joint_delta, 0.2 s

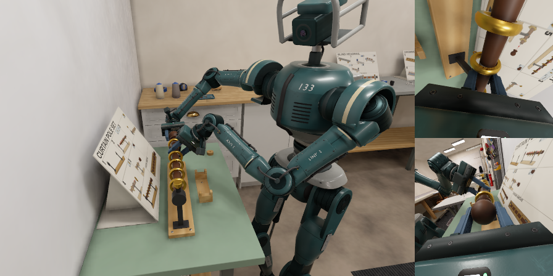R joints 58 82 -98 81 15 75 -129, 406 -362 126, 35 94 0, 94 -35 -4, 47. L joints 45 -14 -63 87 12 -75 -43, 458 -232 123, 55 -49 -67, 66 -24 71, 27. Torso joints 479. Base. Camera 763 592 605, -43 -79 -43, -87 49 -1

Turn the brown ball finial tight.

R533501463503508500774497 L500501502502499500501473 B500500500
